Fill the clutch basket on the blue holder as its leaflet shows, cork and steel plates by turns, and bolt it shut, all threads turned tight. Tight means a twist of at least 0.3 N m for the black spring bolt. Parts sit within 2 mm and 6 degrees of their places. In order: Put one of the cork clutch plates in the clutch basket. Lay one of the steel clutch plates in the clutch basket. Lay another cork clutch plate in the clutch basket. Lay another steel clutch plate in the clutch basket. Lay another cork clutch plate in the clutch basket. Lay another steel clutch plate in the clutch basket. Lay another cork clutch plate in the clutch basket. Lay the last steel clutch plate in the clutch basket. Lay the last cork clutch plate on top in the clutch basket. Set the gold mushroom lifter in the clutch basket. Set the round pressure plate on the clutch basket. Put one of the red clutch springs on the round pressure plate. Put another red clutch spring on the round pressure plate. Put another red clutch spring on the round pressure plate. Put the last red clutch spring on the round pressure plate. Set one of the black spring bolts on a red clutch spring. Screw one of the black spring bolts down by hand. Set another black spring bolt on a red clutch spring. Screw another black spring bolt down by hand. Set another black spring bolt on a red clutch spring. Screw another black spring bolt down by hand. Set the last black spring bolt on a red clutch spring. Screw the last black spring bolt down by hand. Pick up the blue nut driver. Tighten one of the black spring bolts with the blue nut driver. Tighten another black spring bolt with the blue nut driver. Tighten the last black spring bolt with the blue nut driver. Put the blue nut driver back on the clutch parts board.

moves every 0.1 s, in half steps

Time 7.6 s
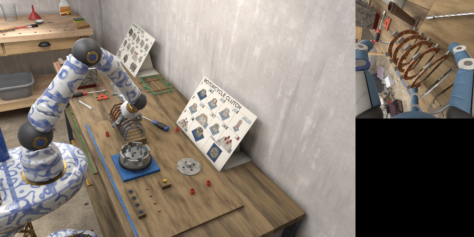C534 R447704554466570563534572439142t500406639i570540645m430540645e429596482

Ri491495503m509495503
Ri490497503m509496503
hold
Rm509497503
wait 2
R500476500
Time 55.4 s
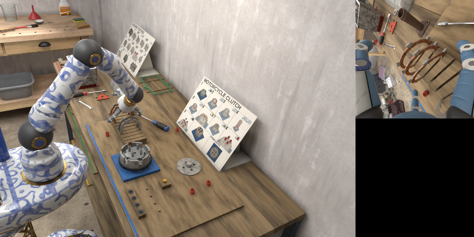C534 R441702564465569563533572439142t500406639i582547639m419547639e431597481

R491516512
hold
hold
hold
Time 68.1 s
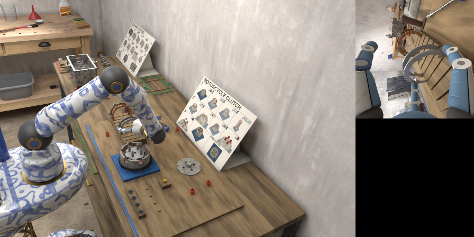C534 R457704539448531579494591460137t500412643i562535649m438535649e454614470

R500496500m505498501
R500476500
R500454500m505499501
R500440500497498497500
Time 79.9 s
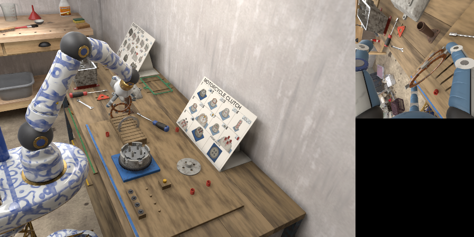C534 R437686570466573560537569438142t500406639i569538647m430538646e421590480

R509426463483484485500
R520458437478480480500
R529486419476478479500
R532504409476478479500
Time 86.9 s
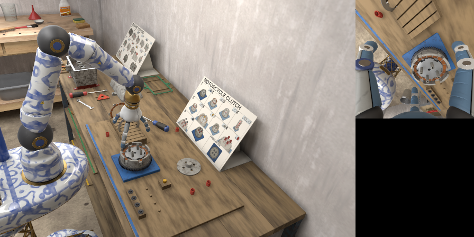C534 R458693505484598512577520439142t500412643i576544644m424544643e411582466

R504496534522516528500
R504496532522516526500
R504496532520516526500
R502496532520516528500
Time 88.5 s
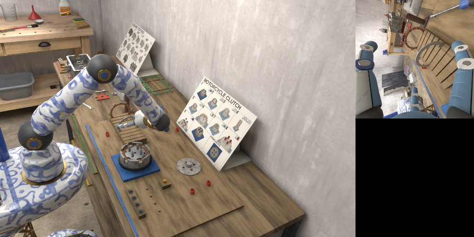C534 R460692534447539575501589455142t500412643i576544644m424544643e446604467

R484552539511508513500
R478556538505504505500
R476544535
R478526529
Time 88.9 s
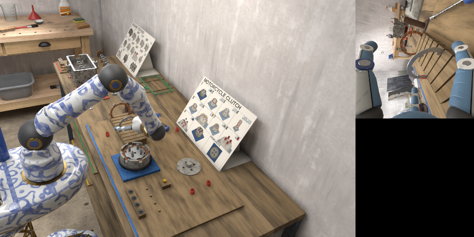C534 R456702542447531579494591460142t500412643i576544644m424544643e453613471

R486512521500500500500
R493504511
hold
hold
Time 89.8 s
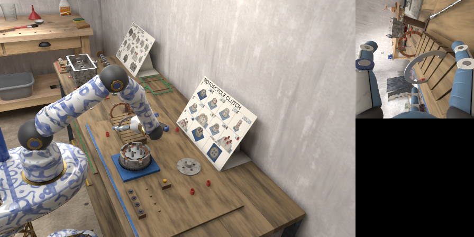C534 R454704545447531579494591460142t500412643i576544644m424544643e453614473

hold
R500500500
Ri496498502m505497502
Ri494497503m506497503
hold
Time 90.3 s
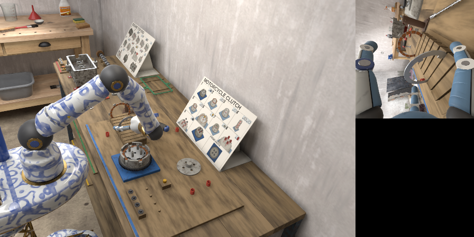C534 R454704545447531579494591460142t500412643i574543645m427542645e453614473

Ri494497503m506497503
Ri494497502m506497502
Ri494497502m506497502
Ri494497502m506497502
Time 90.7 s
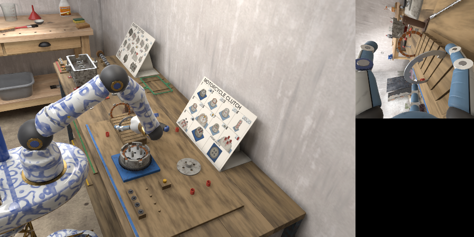C534 R454704545447531579494591460142t500412643i566539648m434538648e453614473

Ri494496502m506497502
Ri494496502m506496502
Ri494496502m506496502
Ri494497502m505496502
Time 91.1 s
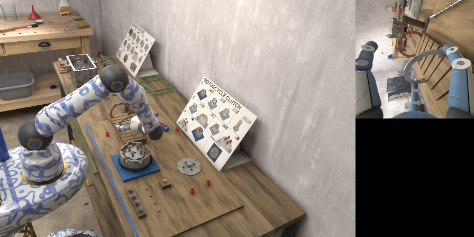C534 R454704545447531579494591460138t500412643i563535649m438535649e453614473

Rm506497502
Rm506498501
R500496500
R500476500
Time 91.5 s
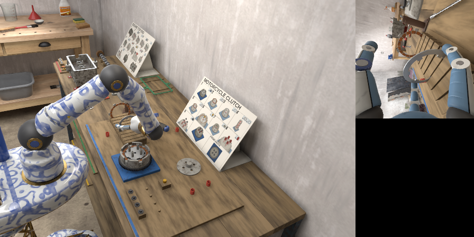C534 R454704545447531579494591460137t500412643i563535650m439534650e453614472

R498456500i494498501
R499440498497500495500m505500501
R501436496492496492500
R501442494488492484500
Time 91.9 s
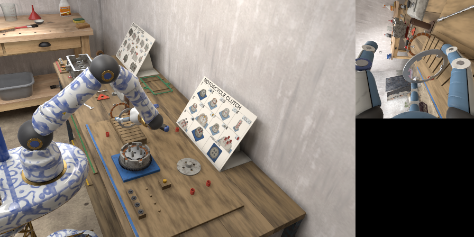C534 R454693544448535578497590457137t500412643i563534649m439534650e446605471

R501452494483488477500
R500458492480486474500
R499462489478484474500
R500468485478486472500
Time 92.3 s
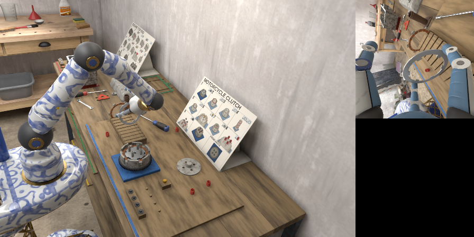C534 R454684542449557564520581444137t500412643i562534649m439534650e434595471

R501470482478486472500
R502478476478486472500
R504486468478486474500
R502494459478484474500
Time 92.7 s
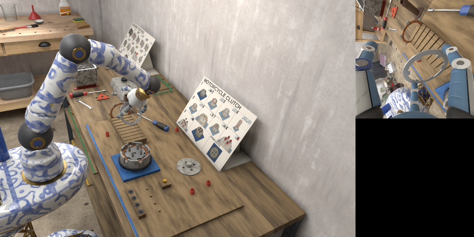C534 R455680536457576549541565436137t500412643i562534649m439534650e424588470

R504502452478484472500
R505508448478486472500
R505510448478486474500
R503510447478486474500
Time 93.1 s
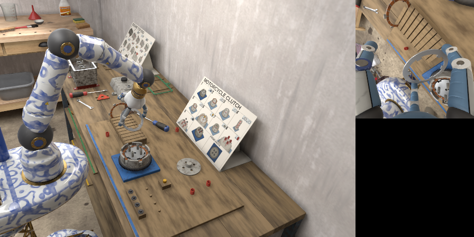C534 R456683524469589532559545433137t500412643i562534649m439534650e416584468

R504510445478486472500
R506510444478486472500
R506512446478486474500
R506512446478486474500
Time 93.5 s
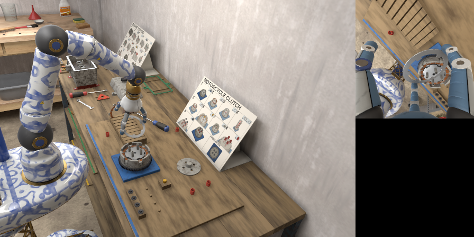C534 R457686512485598516572521434137t500412643i562534649m439534650e409581465

R506512444478484472500
R506514444478486472500
R506518444476486473500
R505532450476486473500
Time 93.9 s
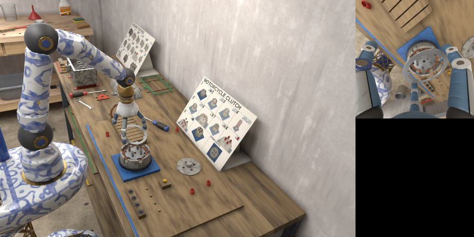C534 R459689499504600499581496441137t500412643i562534649m439534650e403579462

R505546458478486474500
R503554474483488477500
R500554485488492484500
R498534493494496492500
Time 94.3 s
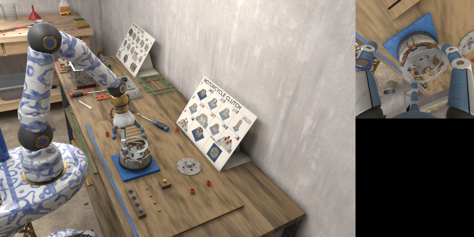C534 R460700494518598489583479449137t500412643i562534649m439534650e403580465

R499512498
hold
hold
R502508500501500502500
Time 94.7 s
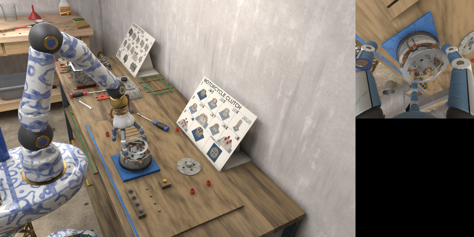C534 R460701494519598489583478449137t500412643i562534649m439534650e404580466

R502514499502500507500
R502518499504500509500
R500518498506500510500
R500518498
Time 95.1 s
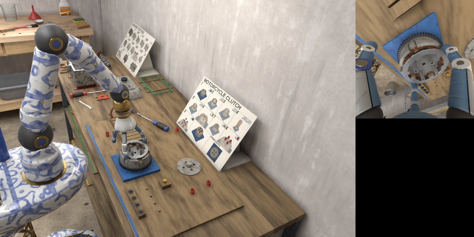C534 R460705493513599492584485449137t500412643i562534649m439534650e408581467

R500516500501500502500
R500512500
R502508499
R502508499
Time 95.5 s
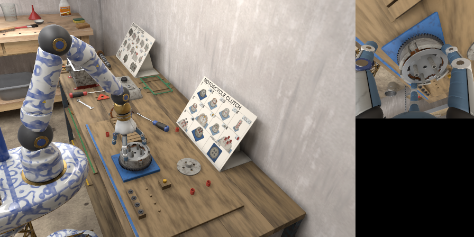C534 R460707493512599492584485448136t500412643i562534649m439533650e410582469

R500508498m504501501
hold
R500502500
R500500500
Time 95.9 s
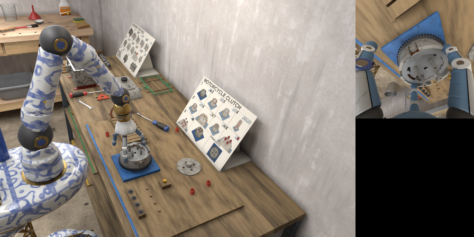C534 R460708493512599492584485448137t500412643i562534649m438533650e410583469

hold
hold
Ri498500500m502501500
Ri499500500m499500500
Rt500499500i501501500
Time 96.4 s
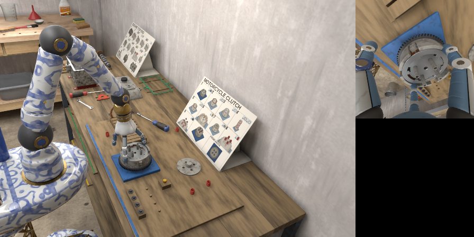C534 R460708493512599492584485448137t500412643i562534649m438533650e410583469

Rt500498500i502501501m498501501
Rt500497499m498502500
Rt500497499i503502500m497503500
Rt500496497i511508494m489509494
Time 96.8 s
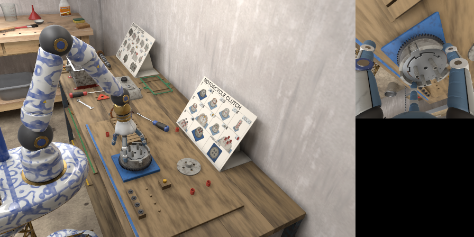C534 R460708493512599492584485449142t500408642i565535650m435534650e410583469

Rt500494495i519513488m481514488
Ri521515485m480516485
Rt500498498i513510490m487510490
Rt500501500i503503497m497503497
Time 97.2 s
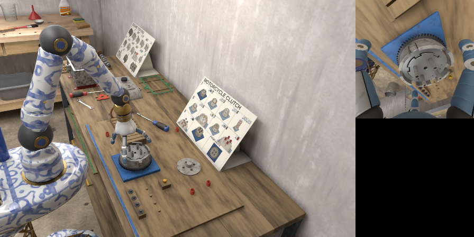C534 R460708493512599492585485449142t500404638i584549637m416549637e410583469

Rt500502501i498499501m502499501
Rt500502501i497498502
Ri498499502
hold
R500498500
R500490500
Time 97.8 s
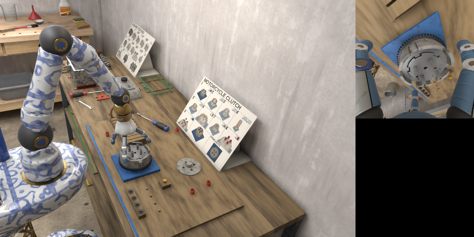C534 R460708493512599492585485449142t500406639i582547639m419547639e410583469

R500476500
R500474500
R500484500m500500501
R500496500
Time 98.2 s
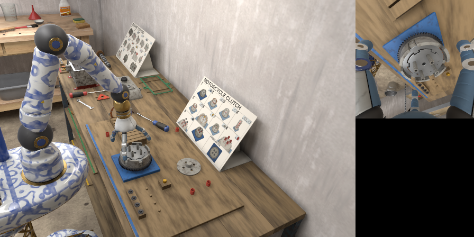C534 R460704493512599492585485449142t500406639i581547639m419547639e408581467

hold
hold
R500496500
R500492502
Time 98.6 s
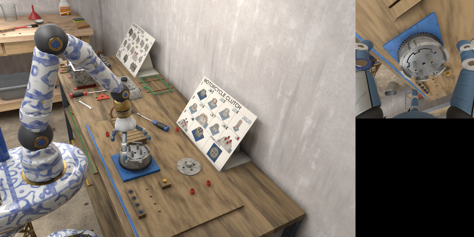C534 R460704493512599492585485449142t500406639i581547639m419547639e407581467

R496476507
R494462517501502502500
R487458544510506509500
R480464571516512517500
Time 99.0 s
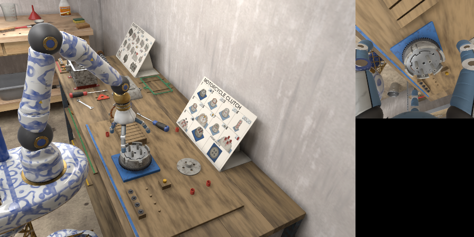C534 R458696500508600496583491446142t500406639i581547639m419547639e404580465

R476474585521516522500
R473482588525516525500
R473486588525516523500
R475486589525516523500
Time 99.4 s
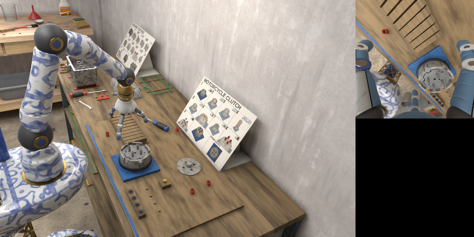C534 R453693517494599510577511437142t500406639i581547639m419547640e407581467

R475486589527516523500
R476486587526518525500
R476486585526518525500
R476486585525516523500
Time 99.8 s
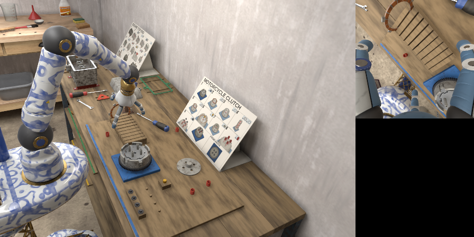C534 R447689538479593531563537432142t500406639i581547639m419547640e412583471

R476486585525516523500
R477488583527518523500
R479488583527518523500
R479490581525518523500
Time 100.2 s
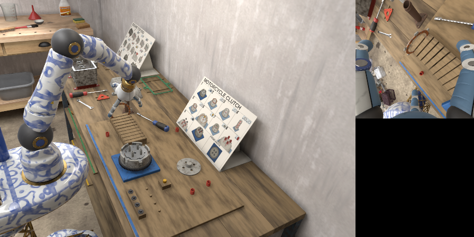C534 R442686556470581550547558434142t500406639i581547639m419547640e417586474

R477500581525516523500
R476516576524516521500
R481544557515510512500e548532523
R486566540507506506500
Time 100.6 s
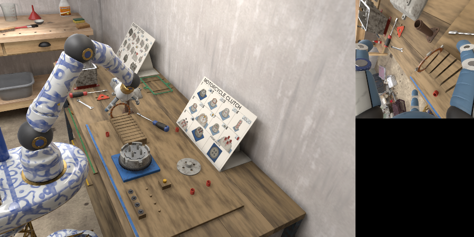C534 R437691570466570562534571438142t500406639i581547639m419547640e424592479

R487572528503502503500
R488564524
R488548522
R489530520
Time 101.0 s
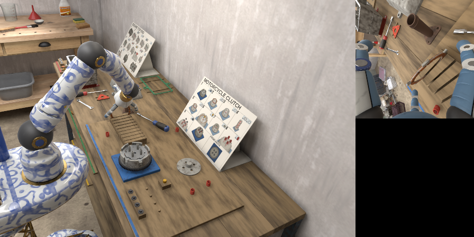C534 R435703575465570563533572439142t500406639i581547639m419547640e432599485

R491514512
hold
R500500500
hold
Ri497498503m503498503
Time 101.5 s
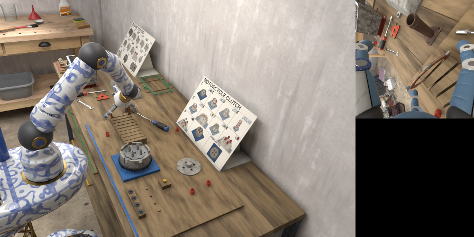C534 R434704577465570563533572439142t500406639i581547639m419547640e433601486

Ri492495505m508495505
hold
Ri492495504m508495504
Ri491495504m508495504
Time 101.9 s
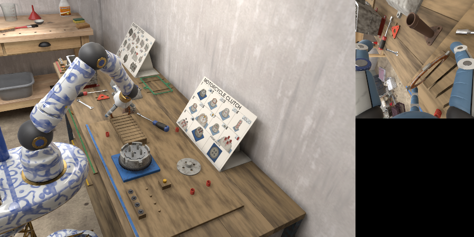C534 R434704577465570563533572439142t500406639i573542645m427542645e433601486

Ri491495504m509495504
Ri491495503m509495503
Ri491495503m509495503
Ri491496503m509496503
Rm509497503
Ri492498503
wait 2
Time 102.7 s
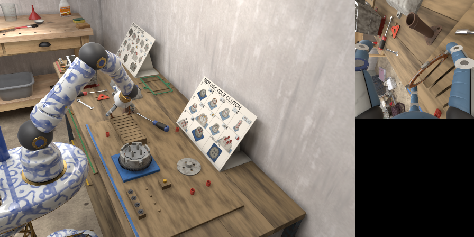C534 R434704576465570563533572439142t500406639i569539647m430539646e433601486

R500476500
R500452498
R500436492495496495500
R503432486490492489500
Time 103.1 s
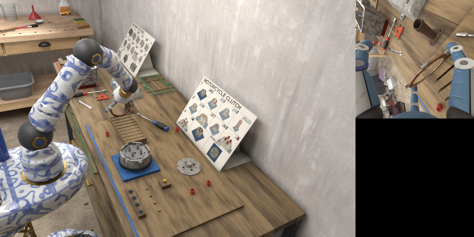C534 R434696576466571562535571439142t500406639i570538647m430538647e428596484

R507434479485486486500
R512442468480480482500
R519454449476478479500
R523464434477480478500
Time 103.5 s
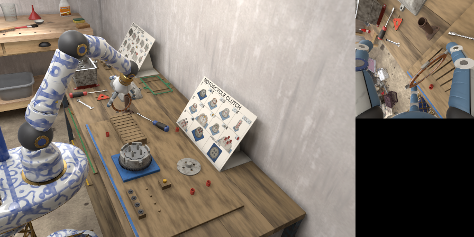C534 R436684569468582548551557436142t500406639i570538647m430538647e418589481

R530480417480482480500
R533496405483484485500
R534504399485486488500
R535506397485488488500
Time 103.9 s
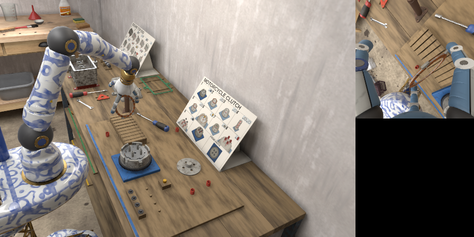C534 R443682549474590534564543436142t500406639i570538647m430538647e413585474

R533508397485488488500
R535508397485486488500
R535508397485486488500
R535508397485488488500
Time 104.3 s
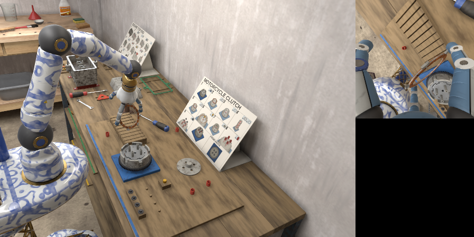C534 R450684528480595523573530439142t500406639i570538647m430538647e409582468

R535508397485488486500
R535508397485486486500
R535510395485486488500
R534508399485488488500
